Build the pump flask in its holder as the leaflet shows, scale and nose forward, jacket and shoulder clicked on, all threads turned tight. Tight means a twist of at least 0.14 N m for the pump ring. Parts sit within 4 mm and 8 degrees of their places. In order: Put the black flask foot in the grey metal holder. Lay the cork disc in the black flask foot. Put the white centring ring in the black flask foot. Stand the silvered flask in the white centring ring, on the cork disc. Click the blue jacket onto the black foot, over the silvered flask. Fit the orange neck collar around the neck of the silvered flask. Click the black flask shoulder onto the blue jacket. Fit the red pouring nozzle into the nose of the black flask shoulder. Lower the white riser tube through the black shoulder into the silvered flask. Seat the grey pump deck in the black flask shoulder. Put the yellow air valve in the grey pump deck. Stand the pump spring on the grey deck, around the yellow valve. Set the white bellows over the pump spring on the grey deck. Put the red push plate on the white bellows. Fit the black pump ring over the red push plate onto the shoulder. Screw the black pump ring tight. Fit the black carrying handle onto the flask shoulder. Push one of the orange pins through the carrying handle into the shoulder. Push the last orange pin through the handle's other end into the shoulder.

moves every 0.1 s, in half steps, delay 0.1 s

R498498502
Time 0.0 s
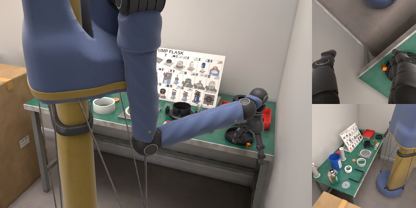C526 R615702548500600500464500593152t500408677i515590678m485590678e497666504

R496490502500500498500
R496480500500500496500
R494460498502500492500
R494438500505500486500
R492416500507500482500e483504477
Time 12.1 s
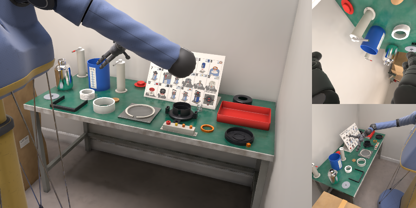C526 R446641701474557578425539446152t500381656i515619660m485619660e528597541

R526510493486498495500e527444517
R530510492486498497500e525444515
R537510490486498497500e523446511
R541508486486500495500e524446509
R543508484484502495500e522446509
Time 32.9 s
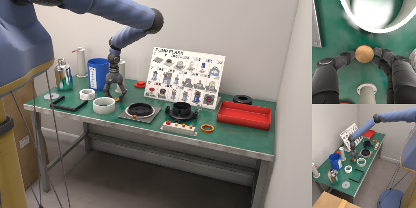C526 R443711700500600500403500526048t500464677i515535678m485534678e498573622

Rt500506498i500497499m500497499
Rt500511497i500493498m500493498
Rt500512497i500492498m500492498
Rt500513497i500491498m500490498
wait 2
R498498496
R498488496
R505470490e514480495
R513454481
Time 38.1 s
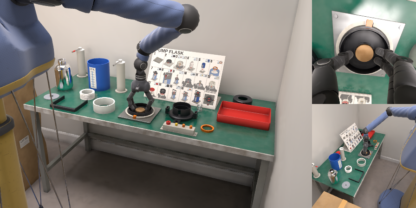C526 R485704656500600500403500526061t500458677i515541678m485541678e533561578

R474444505500494500500t500480500i500520500m500520500
R443456511500486500500t500476500i500525500m500525500e490484532
R415478519498480500500t500475500i500526500m500526500e475498557
R401492525498478498500t500481500i500520500m500520500e464510570
R399494525500478498500t500488499m500512499e462514566
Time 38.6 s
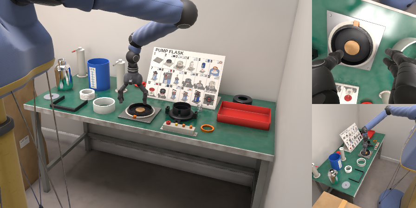C526 R472695660500600500401500515125t500426677i515573679m485573679e532557584

R399494523500478500500e461516564
R401494523500478500500e459514564
R401494523500478500500e454514566
R403492523500480500500e452510566
R409494521500482500500e455508560
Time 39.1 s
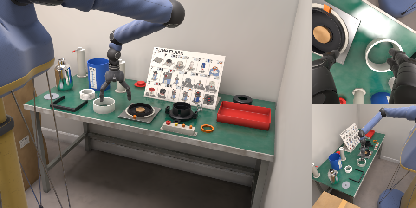C526 R445694666500600500400500494140t500418676i515580679m485581678e520560602

R421494518500482500500
R443496511500488500500
R466496506500492500500
hold
R496496500
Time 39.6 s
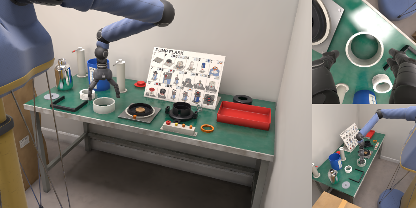C526 R430694670501600500402501482141t500418676i515580679m485581678e510562614

R498498500
hold
hold
R498504500
R498514498
R498530498
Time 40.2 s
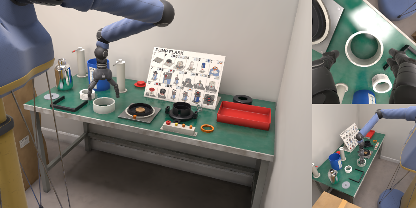C526 R430694670500600500402500482141t500417676i515580679m485581678e510562614

R498538500
R496532498
R498520498t500506500i500497499m500495500
R498512498t500514500i500489499m500488500
R498506498i500489500m500488500
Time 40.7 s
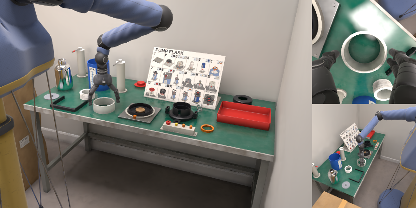C526 R430702670500600500402500482138t500419676i515579678m485580678e508567614

Rt500508500i500489500m500489500
Rt500498502i500498501m500499501
R496498500t500503503i500496502m500497502
Rt500509503i500494502m500495502
hold
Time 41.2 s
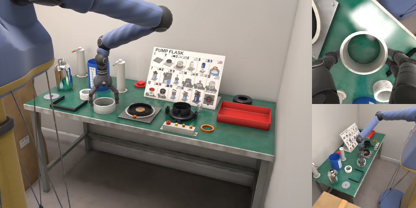C526 R430703670501600500402501482126t500423677i515572678m485572678e508568614

Rt500511501i500492501m500492501
R498498498
R498488498
R502476498i500491501
R516460495e521472489
R537450488e535460476
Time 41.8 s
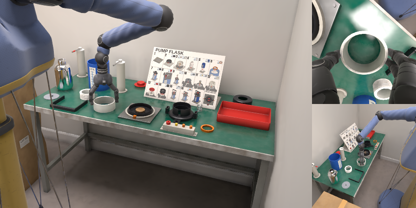C526 R430700670500600500402500482124t500425677i515572678m485572679e509567614

R563448483e550456457
R581456478
R589466475
R591476475
R593484475e548476432
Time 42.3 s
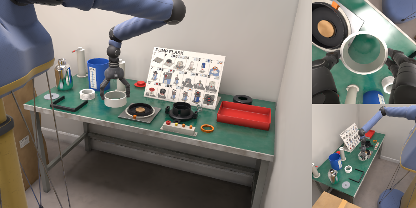C526 R450690664500600500402500482124t500425677i515572678m485571679e521557602

R593490475e544476434
R593494475e539478436
R593496475
R585498477
R571502480
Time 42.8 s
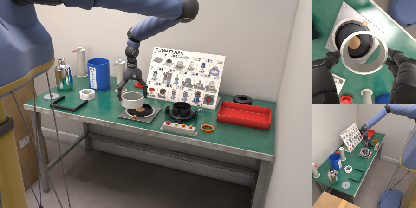C526 R476688658500600500402500482124t500425677i515572678m485571679e533551584

R545506486
R520510495
R504508498
hold
hold
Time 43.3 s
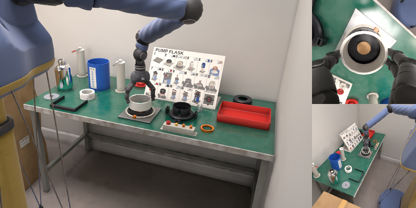C526 R485691656500600500402500482124t500425677i515572678m485571679e536551577

hold
R498506498
R500516500
R500522500
R498524500
R498524498e496510506
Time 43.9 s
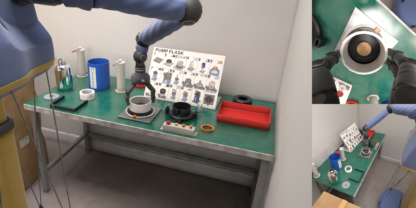C526 R485694656500600500402500482124t500425677i515572678m485571679e535553578

R498520498
R498510498
hold
hold
hold
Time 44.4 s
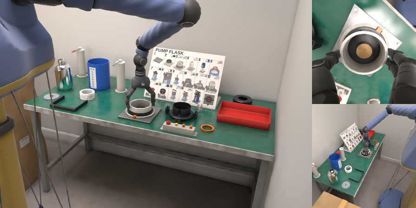C526 R485699656500600500402500482124t500425677i515571678m485571679e534554579

Rt500505501i500496501m500496501
Rt500499500i500500501m500500501
Rt500499500i500501500m500502500
Rt500497500i500502500m500503500
Rt500497500i500504500m500504500
Rt500494500i500507500m500506500
R496496500t500496500
Rm500503499
Rm500502499
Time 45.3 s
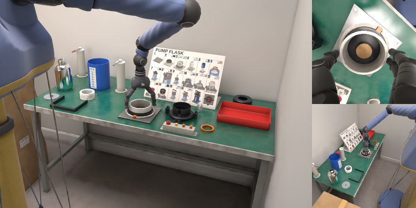C526 R485699656500600500402500482140t500417677i515580679m485579679e534555579

hold
R498490498
R498478498
R492460504t500509500i500493500m500492500
R481442509t500513500i500489500m500488500
R463438524i500490499m500488500
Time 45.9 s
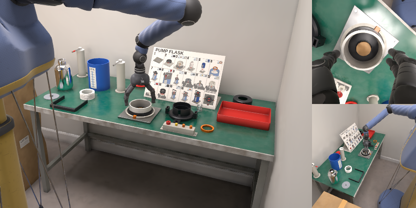C526 R484693657500600500402500482131t500423677i515576679m485576678e535553578

R436452543t500506499i500490499m500488500e479486553
R415468556500498500500t500504500i500489500m500488500e464494578
R411474561t500504500i500488500m500488500
R411476559t500507500i500487500m500488500
R411476557498498500500t500508500i500488500m500488500
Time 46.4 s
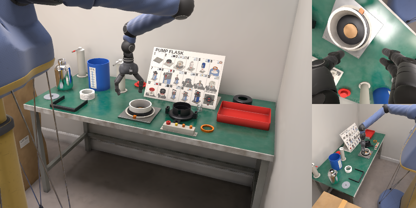C526 R465683670500600501402500482102t500433677i515558678m485557678e529549593

R411476557t500509500i500488500m500488500
R411474557500498500500t500509500i500488500m500490500e446496577
R411476557t500509500i500495500m500495500
R411474557500498500500t500509500i500496500m500496500
R411474557t500511500m500498500
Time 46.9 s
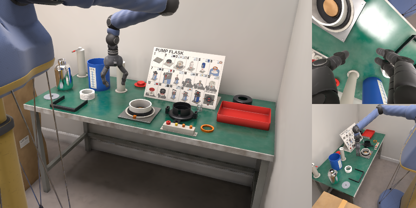C526 R442677685500600500402500480073t500447677i515543678m485543678e514549614

R411474559502498500500t500501500i500497500m500498500
R411476559t500503499i500494499m500495499e430494568
R411476557500498500500t500501500i500499500m500499500
R409474557t500506499i500498500m500498500e420478570
R411476557500498500500t500503500i500502500m500502500e416464570
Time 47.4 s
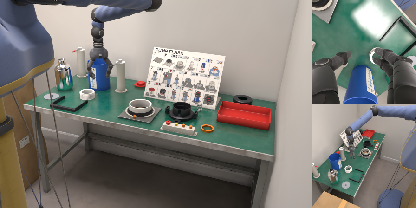C526 R418671701500600500402500479063t500454677i515539678m485539678e495548632

R411474559t500503500i500502500m500502500e414470564
R411474557502498500500
R411474557
R413476557
R411476557500498500500
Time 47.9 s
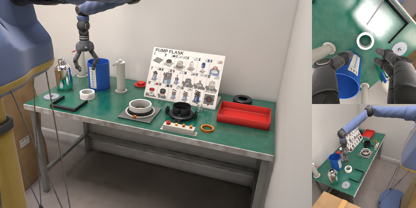C526 R394665717500600500403500477060t500458676i515541678m485541678e473542648

R411476557e397476547
R409476557502498498500e387456546
R411474557502498498500e388464538
R411474555e384468534
R413476555502498500500e382476530
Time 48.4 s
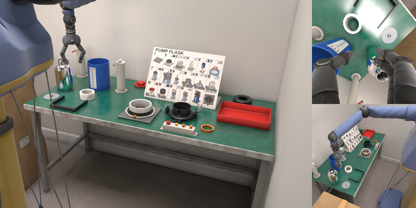C526 R371660733500600499403500476060t500458676i515541678m485541678e445535660

R417476556502498500500e383492524
R423478550e389504516
R438482541
R457488526502498500500
R477492513
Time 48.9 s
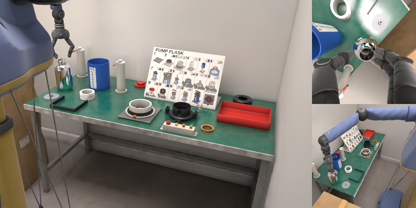C526 R351655746500600499403500475060t500458676i515541678m485541678e416532665

hold
hold
hold
hold
hold
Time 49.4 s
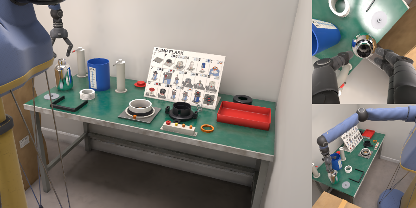C526 R349654747500600500403500474060t500458676i515541678m485541678e412532665

hold
R500498496
hold
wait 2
R498504496
R498514496
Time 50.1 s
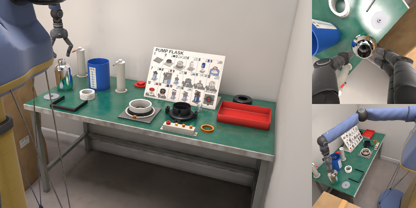C526 R350654747500600500403500474060t500458676i515541678m485541678e412532665

R500528498
R502536498
R502532496
R502520498t500504500i500496500m500496500
R500512498t500512500i500488500m500488500
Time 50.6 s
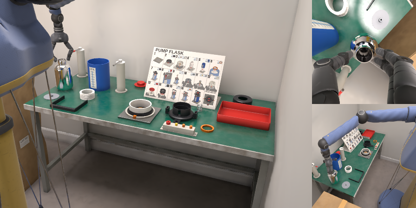C526 R350662747500600500403500474060t500458676i515541678m485541678e411537664

R500506496t500512500
R500502496t500512500i500488500m500488500
Rt500503499i500499500m500498500
Rt500511497i500494498m500492498
Rt500518494i500488496m500487496
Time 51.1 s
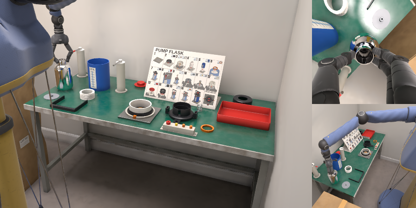C526 R350663747500600500403500474045t500465678i515533679m485534679e411538664

Rt500520493i500486496m500485495
Rt500521493i500485496m500483495
R498496498m500483496
R498486498
R504472494
R527462477
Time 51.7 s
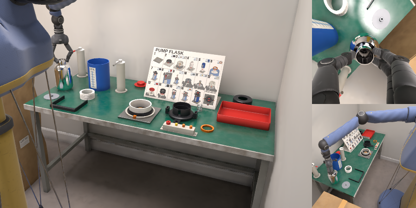C526 R350663747500600500403500474043t500467676i515532678m485533678e411538664

R554460461e582468496
R577464446e609466488
R590474437e617474482
R594480435e617482476
R592486435
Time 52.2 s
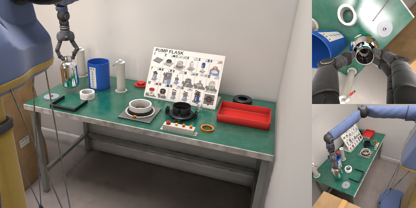C526 R365655737500600501403501474043t500467676i515532678m485534678e435529662

R590482437
R590482437
R590484435e598480461
R590484435
R590482437
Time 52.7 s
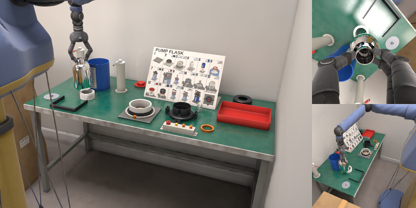C526 R390653720500600501403500474043t500467676i515532678m485534678e465525653

R590486437
R589484439e589484445
R590484437e583482442
R588482437e581486438
R588484437e580490434
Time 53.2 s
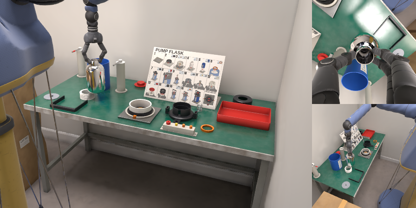C526 R415649703500600501403500474043t500467676i515532678m485533678e491520638

R590484437e578490430
R590482437e578488424
R588484437e574488422
R588484437e568488422
R587484439e564488419
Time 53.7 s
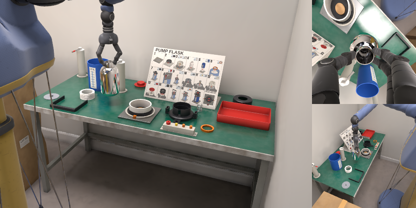C526 R440646686500600501403500474043t500467676i515532678m485534678e512517618

R587484439e565490411
R590484437e559492411
R590482435e555492409
R588482437e553492405
R587486439e547496406
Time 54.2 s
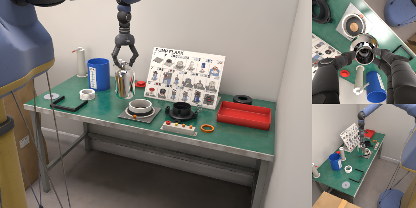C526 R465643670500600500403500474043t500467676i515532678m485534678e529513594

R581486442e543498408
R571490450e534502420
R546504466e519508453
R519512483e507510482
R502508496e502508496
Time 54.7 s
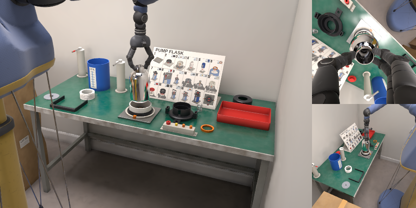C526 R485642656499600500403499474043t500467676i515532678m485534678e539513573

Re500504500
hold
hold
hold
hold
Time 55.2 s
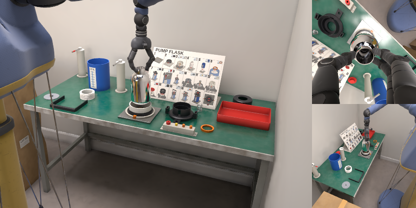C526 R486644656500600500403500474043t500467676i515532678m485534678e539514573

R496494500
R494494500
R494494500
hold
hold
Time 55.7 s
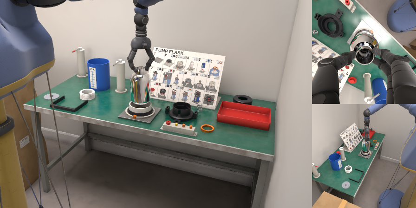C526 R486644656500600500403500474043t500467676i515532678m485534678e539514573

hold
R498500500502500502500
R498506500
R498510498
R498514498
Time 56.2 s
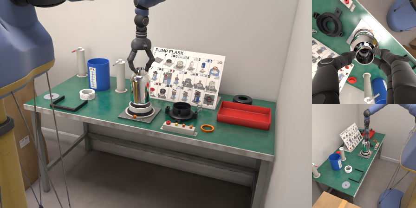C526 R486645656499600500403499474043t500467676i515532678m485534678e539515573

R498518500
R498522500
R496524500
R496522498
R496518498e500510504
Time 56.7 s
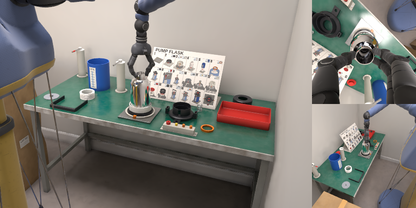C526 R486652656499600500403499474043t500467676i515532678m485534678e539518574

R496516498e498508506
hold
R498498500
R498494500
hold
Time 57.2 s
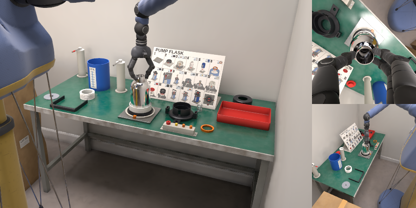C526 R486656656499600500403499474043t500467676i515532678m485534678e539520575

R496496498t500515496i500488497m500486496
Rt500505499i500496499m500495499
Rt500499500i500501500m500501500
R498496500t500498500i500502500m500502500
Rt500497500i500503500m500503500
Rt500497500i500504500m500504500
Rt500494500i500507500m500506500
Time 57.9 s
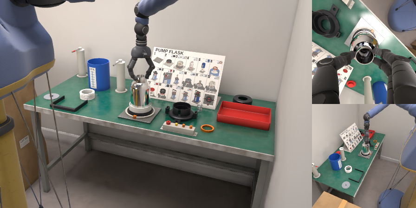C526 R486656656499600501403499474049t500464677i515535678m485536678e539520575

Ri500505500m500504500
hold
hold
R496494498t500499500
R496484498
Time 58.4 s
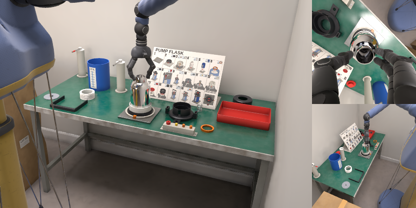C526 R486656656499600501403499474060t500458677i515541678m485541678e539520575

R496470502t500496500i500504500m500504500
R485454515t500488500i500512500m500512500
R470446532t500480500i500520500m500520500
R451462557t500475500i500525500m500525500e470482567
R438488579t500474500i500526500m500526500e457494594
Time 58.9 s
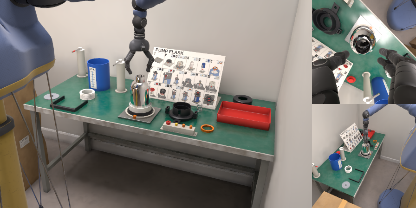C526 R482646661499600501403499474091t500442677i515556678m485556679e538516577

R431502590t500473500i500527500m500522500e451504602
R429504588500502500500i500521500m500517500e447510597
R429502586t500490500i500513499m500515499e445510591
R431502584t500493499e443510585
R431500586t500496499
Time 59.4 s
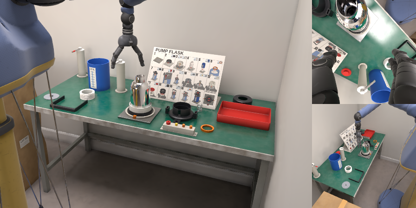C526 R464648685499600500403499475152t500411677i515590678m485589678e524516603

R429500588
R429500588
R429502588
R429502586e424512576
R431502586502502498500e416512576
